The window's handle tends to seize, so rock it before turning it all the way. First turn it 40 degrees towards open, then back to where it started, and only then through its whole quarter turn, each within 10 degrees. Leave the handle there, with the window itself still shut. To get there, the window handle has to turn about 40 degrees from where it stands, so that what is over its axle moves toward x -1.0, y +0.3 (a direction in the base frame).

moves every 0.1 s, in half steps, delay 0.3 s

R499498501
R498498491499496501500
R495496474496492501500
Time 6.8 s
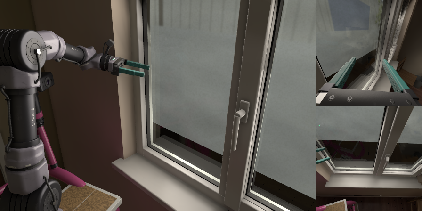C525 R487573492597517480480503402080e407535414

R495494450493486504500
R499496431488478505500
R510498413488474505500
R520504400490470507500
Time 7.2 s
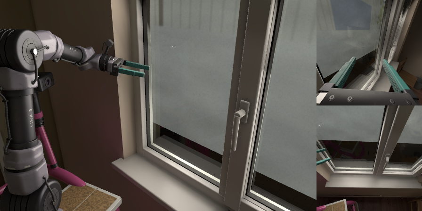C525 R487573489597517484483501401080e407534410

R529510398493470507500
R534514398494472505500e477524353
R541518403496472504500e482532362
R547522406498472504500e485538370
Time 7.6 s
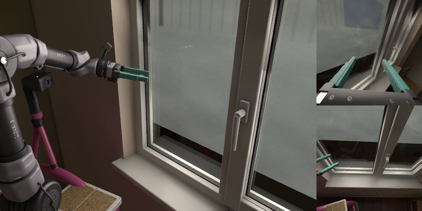C525 R491573468598521503505492400080e400534378

R549524406501474501500e484544379
R554526410501476501500e491548389
R556528413503476500500e499552395
R557530418504476499500e507556398
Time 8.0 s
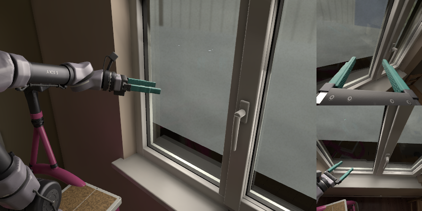C525 R501578448595523521524491403080e397541351

R559532419506474497500e522566396
R563532421507474496500e536578391
R564534422509476495500e550592389
R567536422509476495500e559608389
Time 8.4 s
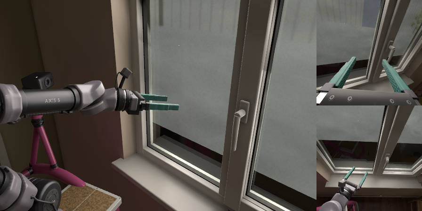C525 R511583433591522536538493408080e398549335

R568538427510476493500e561624392
R571538430512474492500
R567538436512476489500
R562536443513478488500
